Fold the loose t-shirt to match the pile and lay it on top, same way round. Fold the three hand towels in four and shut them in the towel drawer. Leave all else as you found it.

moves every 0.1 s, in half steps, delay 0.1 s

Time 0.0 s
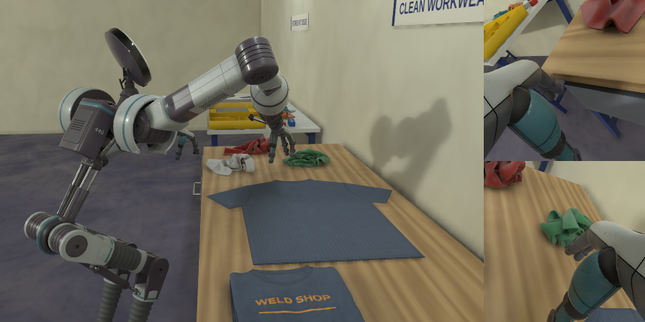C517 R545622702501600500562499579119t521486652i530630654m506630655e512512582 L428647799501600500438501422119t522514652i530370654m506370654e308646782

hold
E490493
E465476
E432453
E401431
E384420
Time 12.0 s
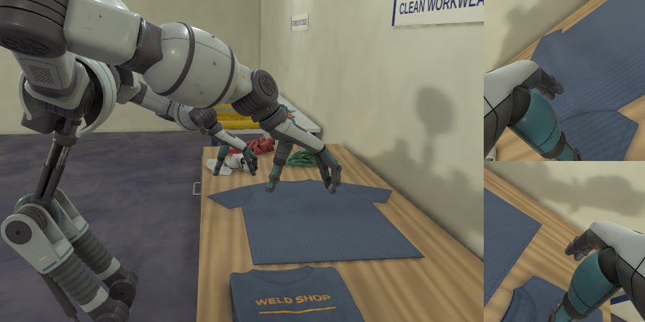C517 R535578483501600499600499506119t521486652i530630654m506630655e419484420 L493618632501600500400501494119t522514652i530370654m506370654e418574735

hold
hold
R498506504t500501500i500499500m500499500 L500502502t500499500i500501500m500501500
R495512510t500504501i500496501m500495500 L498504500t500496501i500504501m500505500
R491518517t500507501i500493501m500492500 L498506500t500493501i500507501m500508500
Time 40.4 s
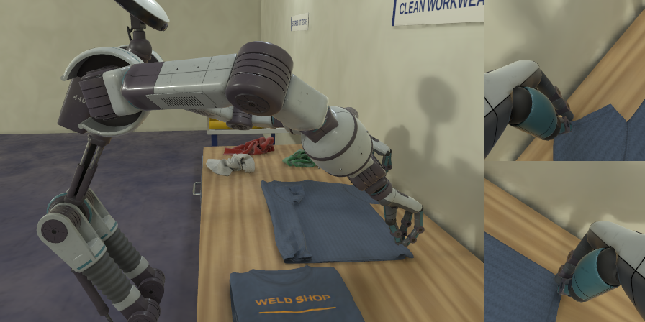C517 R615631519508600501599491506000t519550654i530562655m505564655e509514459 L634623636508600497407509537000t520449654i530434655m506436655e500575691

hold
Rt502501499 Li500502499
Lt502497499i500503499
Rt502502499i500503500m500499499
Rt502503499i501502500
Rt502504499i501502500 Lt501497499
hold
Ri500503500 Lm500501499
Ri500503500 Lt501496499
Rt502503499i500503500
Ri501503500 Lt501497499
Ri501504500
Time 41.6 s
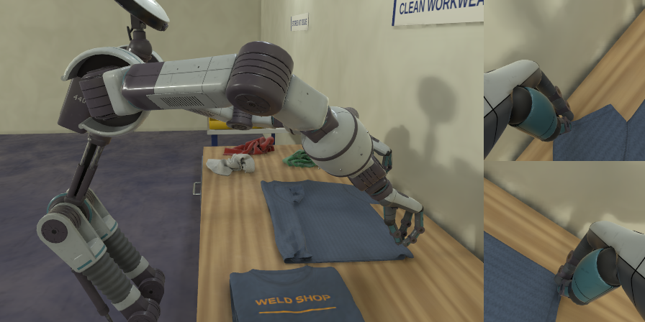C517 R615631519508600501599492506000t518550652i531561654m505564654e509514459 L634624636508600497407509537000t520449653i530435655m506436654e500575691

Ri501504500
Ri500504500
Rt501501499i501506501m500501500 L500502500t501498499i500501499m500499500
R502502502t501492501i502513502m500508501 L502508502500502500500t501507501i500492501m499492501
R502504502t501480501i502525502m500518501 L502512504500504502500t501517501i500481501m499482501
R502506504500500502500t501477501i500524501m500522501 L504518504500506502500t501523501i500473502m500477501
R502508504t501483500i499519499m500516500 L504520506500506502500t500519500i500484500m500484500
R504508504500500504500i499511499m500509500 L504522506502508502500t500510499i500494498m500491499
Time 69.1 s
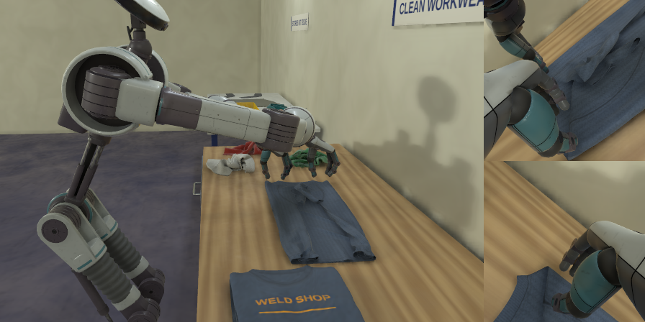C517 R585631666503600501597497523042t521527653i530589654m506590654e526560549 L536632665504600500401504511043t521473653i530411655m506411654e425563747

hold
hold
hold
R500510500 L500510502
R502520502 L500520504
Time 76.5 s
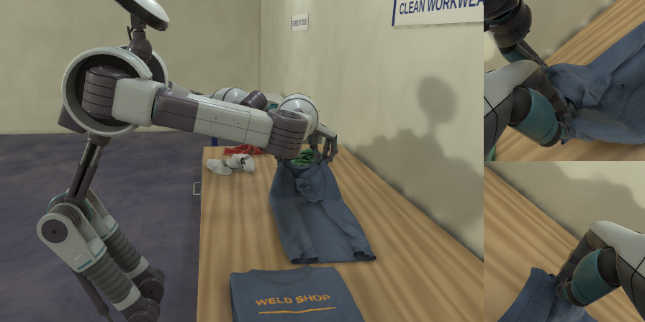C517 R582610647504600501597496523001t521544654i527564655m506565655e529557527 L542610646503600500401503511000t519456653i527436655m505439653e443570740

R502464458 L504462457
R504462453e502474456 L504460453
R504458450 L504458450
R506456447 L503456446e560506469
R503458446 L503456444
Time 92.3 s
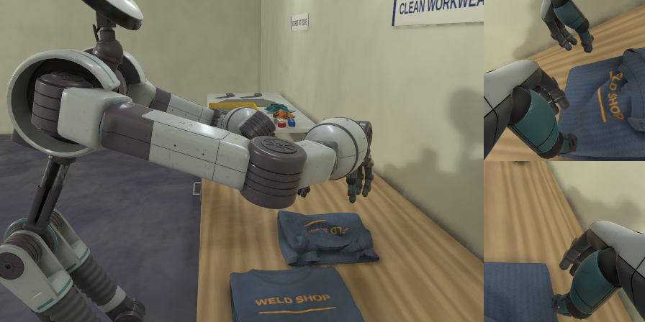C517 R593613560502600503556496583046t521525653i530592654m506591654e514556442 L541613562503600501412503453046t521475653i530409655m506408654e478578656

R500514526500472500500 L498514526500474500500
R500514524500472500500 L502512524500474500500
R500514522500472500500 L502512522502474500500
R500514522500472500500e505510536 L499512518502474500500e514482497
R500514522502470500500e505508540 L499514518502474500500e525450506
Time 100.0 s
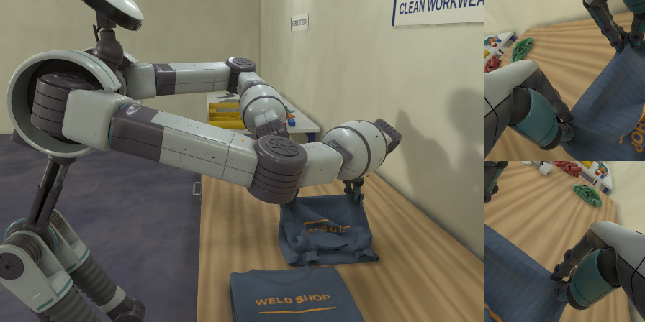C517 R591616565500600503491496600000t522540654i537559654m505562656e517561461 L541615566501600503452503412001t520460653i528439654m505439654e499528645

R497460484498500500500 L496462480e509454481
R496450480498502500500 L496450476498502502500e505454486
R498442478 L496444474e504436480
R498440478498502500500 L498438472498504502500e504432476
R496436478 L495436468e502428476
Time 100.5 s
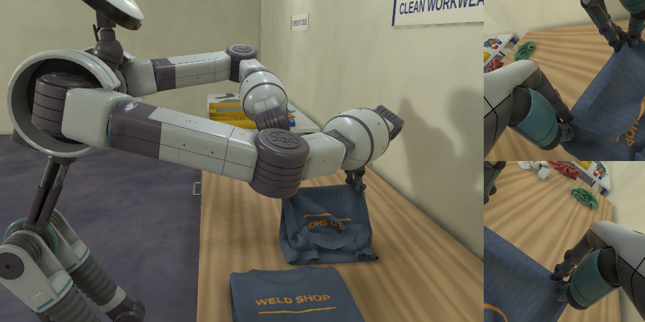C517 R591605561500600503492497600000t522540654i537559654m505562656e518555455 L541605561501600502451502413001t520460653i528439654m505439654e501516640

R496436474498502500500 L496438470498502502500e500426470
R496434476 L498434470498502500500e496430476
R496436476498502500500 L496436472e496446480
R496436478e501478490 L496434472498502502500e492432475
R496432480498502500500e501464484 L496434474498504502500e486428473
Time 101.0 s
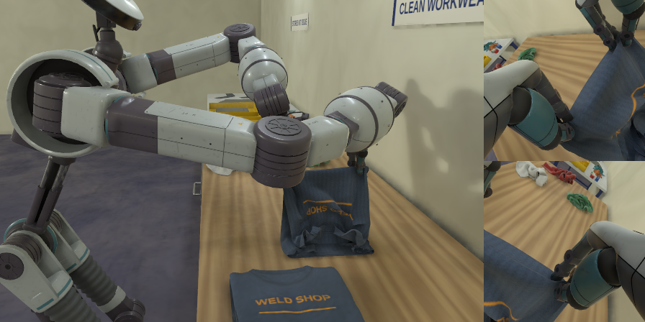C517 R590588555500600501493499600000t522540654i537559654m505562656e518547449 L539588553501600501449501414001t520460653i528439654m505439654e500499634

R494438480e503462482 L496436474e488446481
R496432478e501458482 L494434476500502502500e489454485
R496434480500502502500 L494432476500502502500e482434475
R496432480 L496430478500504500500e476426476
R494436480 L494432480e479444484
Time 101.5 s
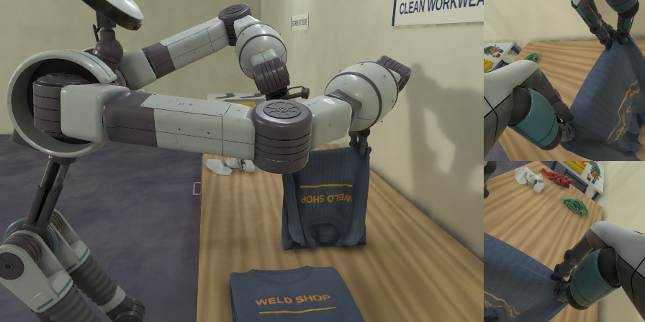C517 R589571550500600501495499600000t522540654i537559654m505562656e518538445 L538571547500600500447500415001t520460653i528439654m505439654e497482628

R495434482498502500500 L494432480500502500500e483462491
R497432482 L495432482e485468493
R497436482500502500500 L495434482500504502500e485470493
R497436482 L495436482e485470493
R495444484500502500500 L495442482500502500500e487474493
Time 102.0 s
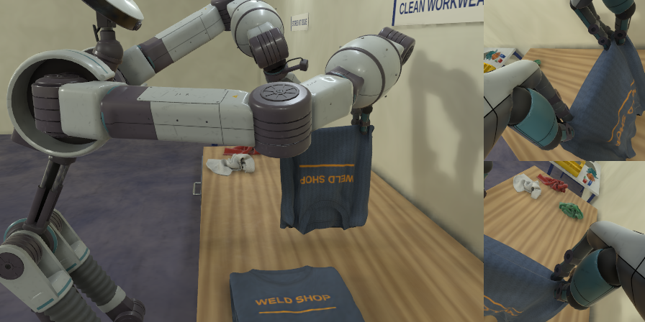C517 R587554545500600500497500600000t522540654i537559654m505562656e517530442 L537554542500600500445500417001t520460653i528439654m505439654e492471625

R495448488 L497448486500502500500e487476493
R495462490 L497460488e490480495
R497470492 L497470492
R502480496 L500480496
hold
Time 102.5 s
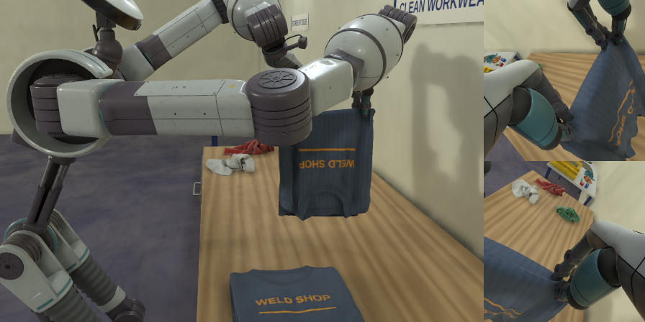C517 R586542542500600500497500600000t522540654i537559654m505562656e517524440 L536542538500600500443500418001t520460653i528439654m505439654e489465623

hold
hold
hold
hold
hold
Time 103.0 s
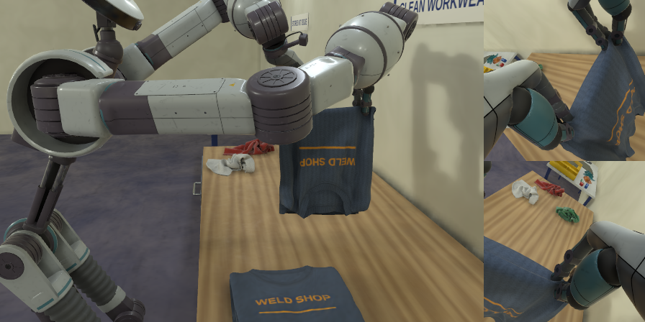C517 R586541541500600500497500600000t522540654i537559654m505562656e517524441 L536541538500600500443500417001t520460653i528438654m505439654e489465623

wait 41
B499499500
B496495500
B492490500
B487483500
B482477499
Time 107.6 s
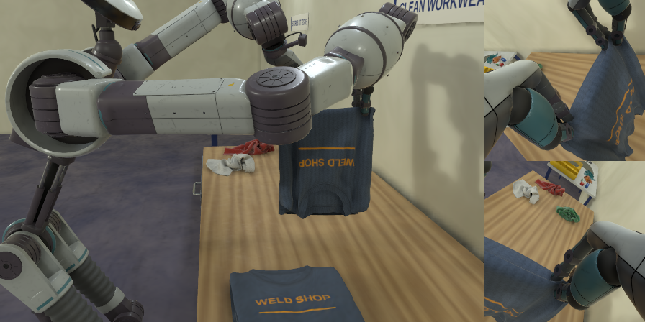C517 R585541540500600500497500600000t522540654i537559654m505562656e516524439 L535541537499600500444500417001t520460653i528438654m505439654e488465621

R495496492 B477472499
B474469499
B472466499
B471463499
B470462499
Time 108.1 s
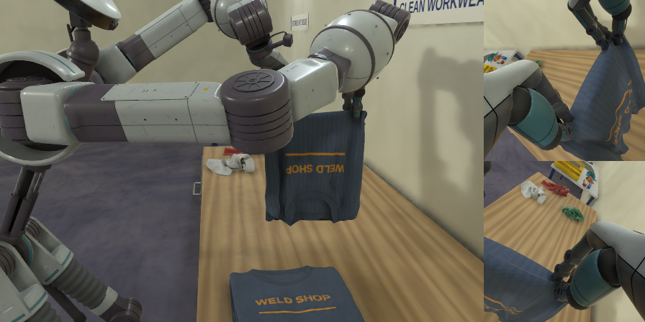C517 R574541524500600500498500600000t522540654i537559654m505562656e505524423 L524541521500600500443500418001t520460653i528438654m505439654e478465605

B470463499
B471464499
B473466499
B476469499
B479473499
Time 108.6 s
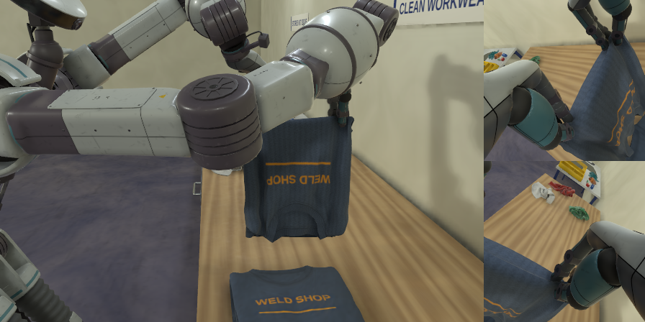C517 R560541503500600500498500600000t522540654i537559654m505562656e490524403 L509541500500600501443500418001t520460653i528438654m505439654e464465585

B482478500
B487484500
B492490500
hold
hold
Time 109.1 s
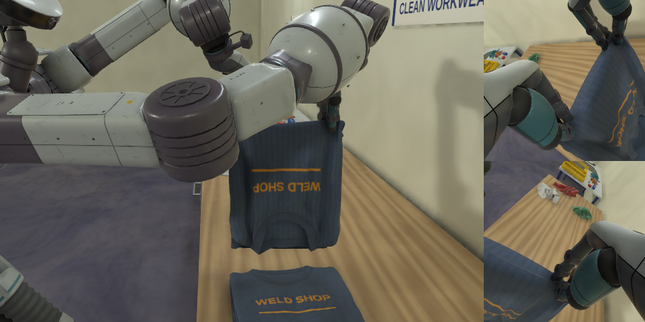C517 R552541491500600501498499600000t522540654i537559654m505562656e482524391 L502541489500600501443500418001t520460653i528438654m505439654e456465574

hold
hold
hold
hold
hold
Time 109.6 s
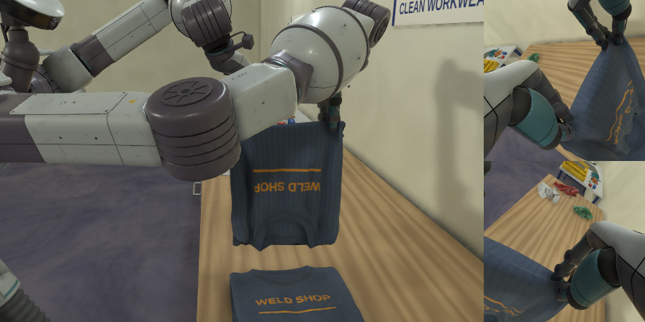C517 R553541492500600500498500600000t522540654i537559654m505562656e483524392 L502541490500600500443500418001t520460653i528438654m505439654e456465574

hold
hold
hold
hold
hold
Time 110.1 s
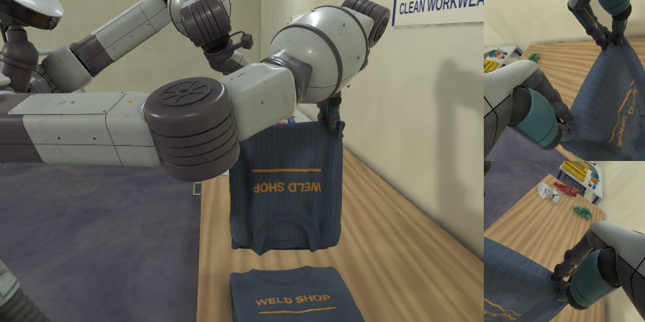C517 R553541492500600500498500600000t522540654i537559654m505562656e482524391 L502541489500600500443500418001t520460653i528438654m505439654e456465574

hold
hold
hold
R500500496500504500500 L500500504500504500500
R499500492500508500500 L501500510500508500500
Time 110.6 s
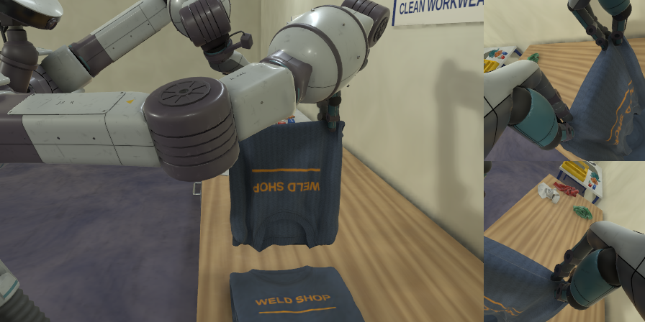C517 R552541492500600500498500600000t522540654i537559654m505562656e482524391 L502541489500600500443500418001t520460653i528438654m505439654e456465574

R499500488500512500500 L499500516500512500500
R497498488500516500500 L500498520500514500500
R497498486500518500500 L500498522498518500500
R496500482500520500500 L502500526498520500500
R496500480500524500500 L503500530500522500500
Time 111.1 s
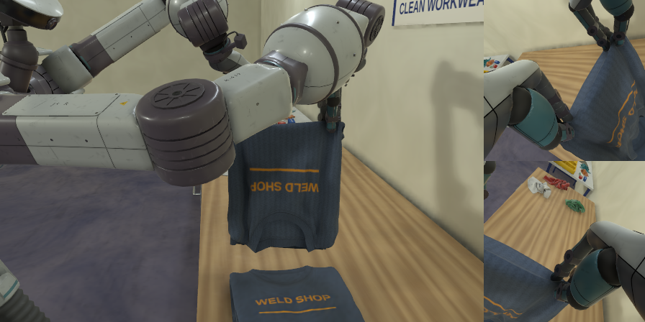C517 R552541489500600500510500600000t522540654i537559654m505562656e481524386 L502541493500600500434500425001t520460653i528438654m505439654e454466581

R494500478500526500500 L505500530500524500500
R492500477500526500500 L507500532500526500500
R490500477500526500500e480490460 L507500532498526500500e475512552
R490498479500526500500t503530489e481488462 L509500531498524500500
R488496481500526500500e481488464 L509498531500524498500
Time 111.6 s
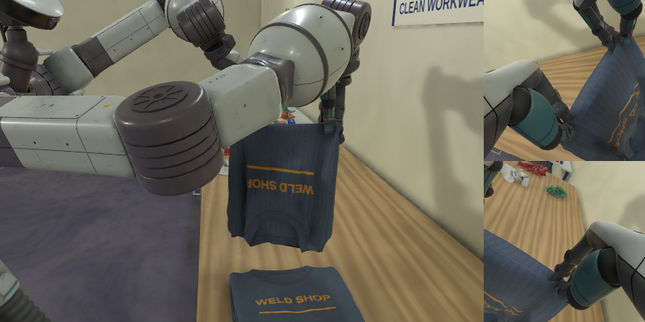C517 R550542483500600500532500595000t521540654i537559654m505562656e476523377 L504541501499600500419500441001t521460653i528438654m505439654e449470593

R486502481500526500500 L511502531500526500500
R486498481500526500500 L515498529498526500500
R484500481500526500500 L517500529498526500500
R482500481500526500500 L515500529500526498500
R480498484500526500500 L516500527500526498500e475518538
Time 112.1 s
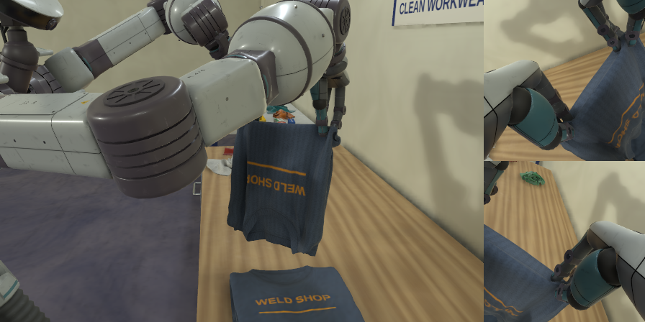C517 R547541478500600500553500585000t520540654i537559654m505562656e472521368 L507541508499600500408499461000t521460653i528438654m505439654e443475606

R480498484500526500500 L518500524500526500500
R479498486500526500500 L520498524498524500500
R479502486500526500500 L520502524498524500500
R477500490500526500500 L522500522498526500500
R477500490498526500500e486482483 L524500520500526500500
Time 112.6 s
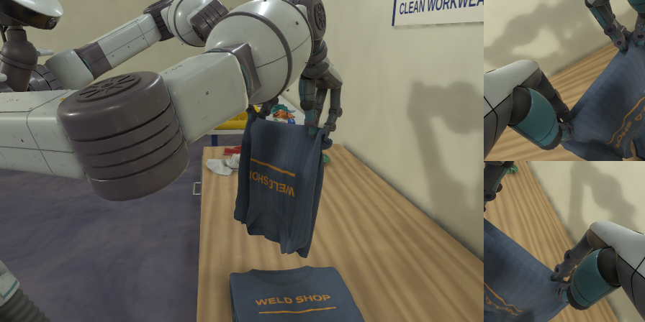C517 R542541474500600500572500570000t520541654i537559654m505563656e467519362 L512541515500600500402500483000t521460653i528438654m505440654e438481616

R475498490498528500500 L524500520500526500500
R475498490500526500500 L524500518500526500500
R473500494500526500500 L524500516498524500500e487514517
R473498494500526500500 L525500514498524500500
R476498496498524500500 L525500512498524500500
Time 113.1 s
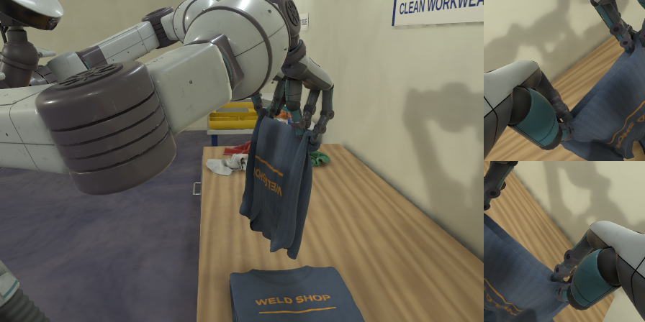C517 R535541472500600500586500550000t520541654i537559654m505563656e464515358 L518541519500600500400500506000t522460653i528438654m505440654e434487622

R478500496498522500500 L523502512500522500500
R480500500498520500500 L521500510500520500500
R482500500500516500500 L519498508500516500500
R486500499500514500500 L514500505498512500500
R490498499498510500500 L510500503498510500500
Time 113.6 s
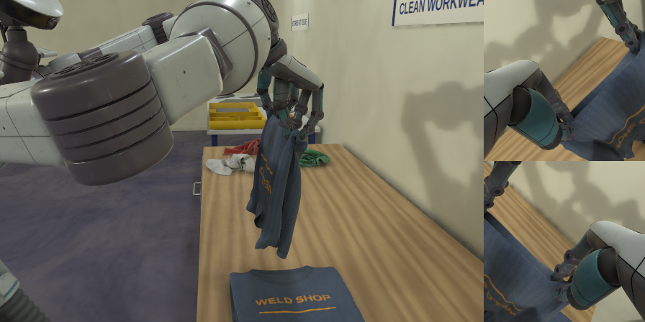C517 R530541472500600500594500533000t520541654i537559654m505563656e464513358 L524541522500600501403500524000t522460653i528438654m505440654e434491624

R494498499498506502500
L502500502
R500500498500500500500
hold
hold
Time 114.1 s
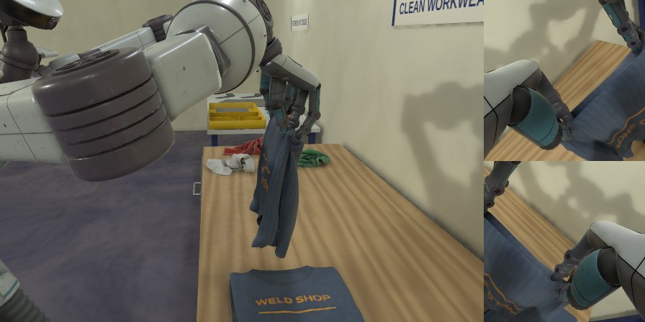C517 R528541472500600500596500528000t520541654i537559654m505563656e464512358 L525541522500600500404500529000t522460653i528438654m505440654e434492624

hold
hold
hold
hold
hold
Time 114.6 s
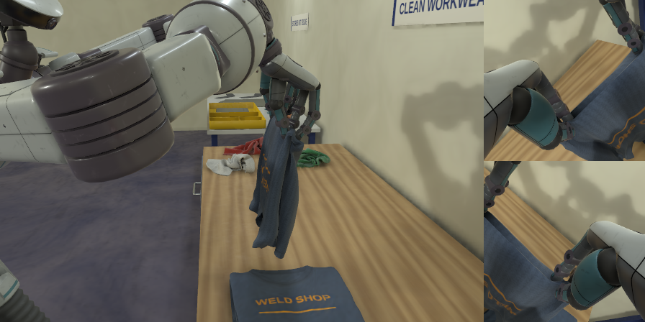C517 R528541472500600500596500528000t520541654i537559654m505563656e464512358 L525541522500600500404500529000t522460653i528438654m505440654e434492624

hold
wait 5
R494500501500504500500 L504500502502504500500
R490500503500508500500 L508500501502508500500
R486498503500512500500 L512500503500512500500
R484498503500514500500e500484504 L516500503498516500500
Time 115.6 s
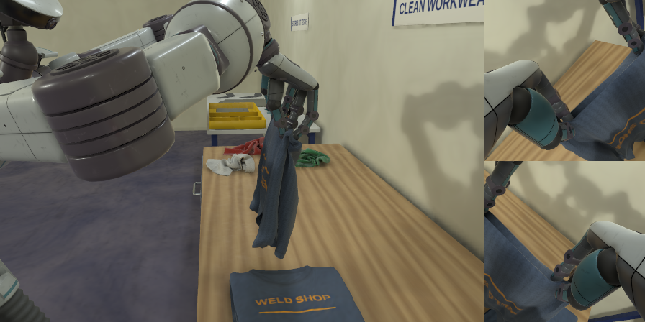C517 R527541472500600500597500524000t520541654i537559654m505563656e464512358 L526541522500600500405500532000t522460653i528438654m505440654e434492624

R480500506500518500500 L520500504500518500500
R476500506500522500500 L522500502500520500500e508508497
R475498508498524500500 L524498502500524500500e508508497
R473498510498524500500 L526500500500526500500e513510493
R473502512498526500500 L526502498500526500500e515514493
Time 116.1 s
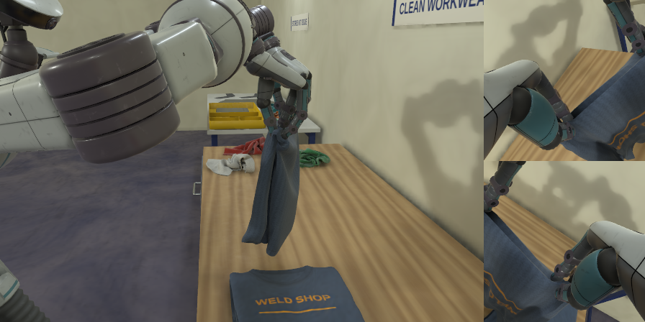C517 R521541474500600500600500506000t519541654i537559654m505563656e465508361 L532541522500600500413500549000t522460653i528438654m505440654e436495624

R473500512500526500500 L528500498498526500500e517514490
R473498514500526500500 L528498496498526500500
R475498514498526502500 L526500494500526500500
R475498516498526502500 L523500492500526500500
R476500518498526500500e513464537 L525500492500526500500
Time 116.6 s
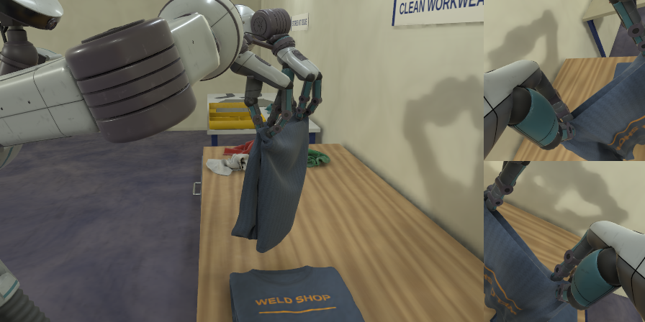C517 R515541477500600500598500482000t519541653i537559654m505563656e469505368 L538541521500600500426500567000t522459653i528438654m505440654e441498621

R476502520498526500500e505446538 L525502490500526500500
R476498522498526500500e504438540 L523500488500526498500m501508496
R476500522498526502500e502438544 L519502486500526500500
R478496524498526500500e500436546 L521498486498526500500
R480498524500526500500e496434549 L521498484498526500500t502472490
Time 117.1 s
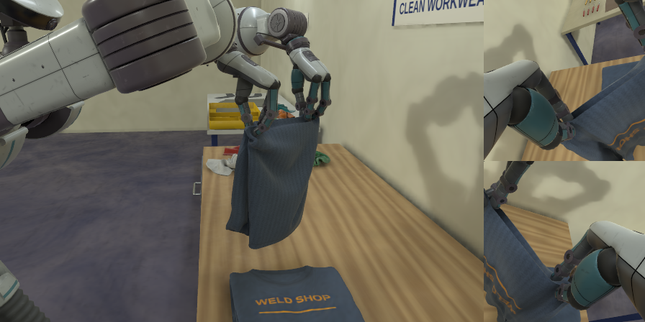C517 R509541483500600500591500460000t519541653i537559654m505563656e471493379 L544541518500600500443500582000t522459653i528438654m505440654e447502616

R482500526500526500500e496438551 L519502484500526500500
R484498527500526500500e493434555 L516498480500526500500
R482500528498526500500e493440557 L514500481500526500500
R484498527498526500500e489440559 L514500481500526500500i501519492
R487498529500526502500e487442559 L514500479500526500500
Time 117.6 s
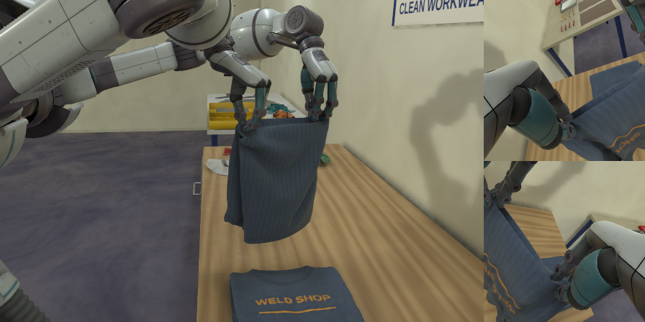C517 R504541490500600499579499439000t519541653i537559654m505563656e470476392 L548541513500600500463500593000t523459653i528438655m505440654e455506609

R489496531500526500500e485444562 L512500477500526500500
R489498529500526500500e493462559 L510500477500526498500
R491500529500526500500e493468557 L508502479500524500500
R494500527500522500500e487462553 L508498481500522500500
R494500525500520500500e488470547 L504500482500520500500
